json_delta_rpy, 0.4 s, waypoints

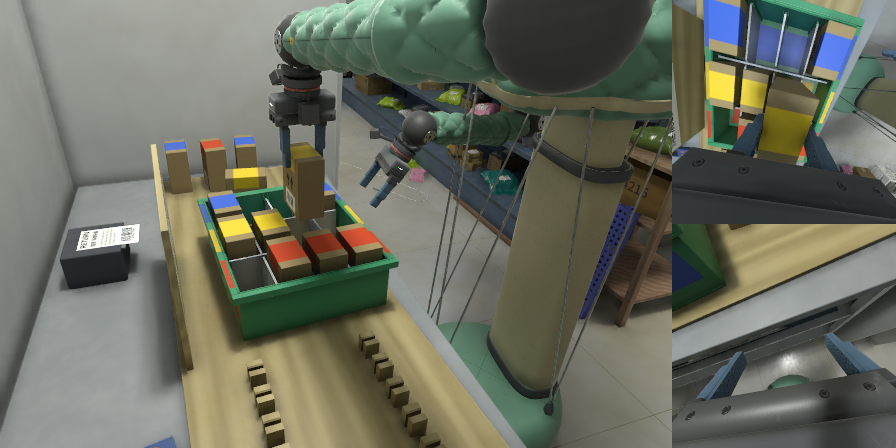R 382 -98 37, 57 0 -82, 0 -100 0, 110. L 590 178 256, 0 0 -100, -98 -21 0, 52. Base. Camera 681 1011 597, -16 -85 -50, -98 17 2

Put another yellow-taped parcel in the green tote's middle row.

{"right": {"position": {"x": 0.0, "y": 0.2, "z": 0.0}}, "left": {"position": {"x": 0.3, "y": 1.2, "z": -83.1}, "rotation": {"roll": 0.6, "pitch": 0.1, "yaw": 0.0}, "grip": 0.40}}
